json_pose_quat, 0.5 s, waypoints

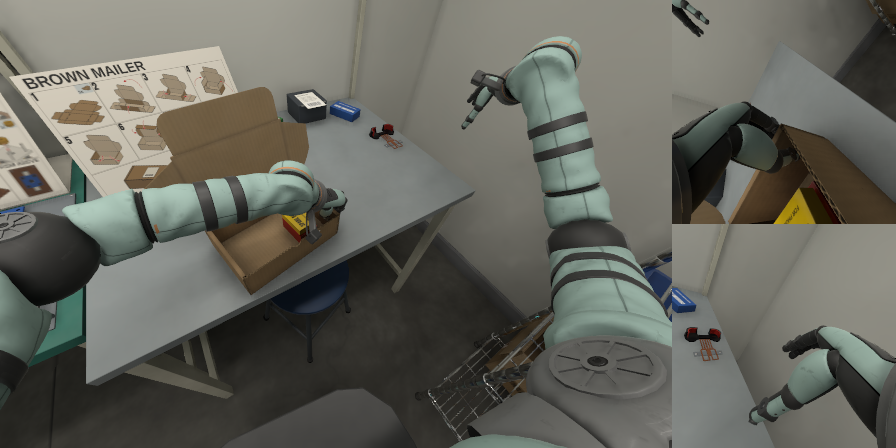R 590 -567 1037, 36 1 -93, 69 -68 26, 79, tips 13 -6 104, 18 85 105, 3 85 105. L 530 -195 852, 25 -3 -97, -25 96 -9, 3, tips 14 -33 104, 17 -49 105, 4 -48 105. Base. Head -22 40. Camera 176 -35 1296, 57 -29 -77, -37 -93 7
{"right": {"position": [0.590, -0.567, 1.037], "rotation": [0.070, 0.901, 0.393, 0.167], "gripper": 0.079, "thumb": [0.013, -0.006, 0.104], "index": [0.018, 0.085, 0.105], "middle": [0.003, 0.085, 0.105]}, "left": {"position": [0.530, -0.195, 0.852], "rotation": [0.124, -0.132, 0.983, -0.030], "gripper": 0.003, "thumb": [0.014, -0.033, 0.104], "index": [0.017, -0.049, 0.105], "middle": [0.004, -0.048, 0.105]}, "base": [0.000, 0.000, 0.000], "head": [-0.384, 0.697]}

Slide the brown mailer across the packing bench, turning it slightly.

{"right": {"position": [0.590, -0.566, 1.038], "rotation": [0.066, 0.902, 0.392, 0.169], "index": [0.018, 0.085, 0.106]}, "left": {"position": [0.591, -0.149, 0.853], "rotation": [0.126, -0.134, 0.982, -0.030], "gripper": 0.000, "thumb": [0.016, -0.061, 0.088], "index": [0.016, -0.028, 0.095], "middle": [0.004, -0.037, 0.099]}, "base": [0.000, 0.000, 0.001]}
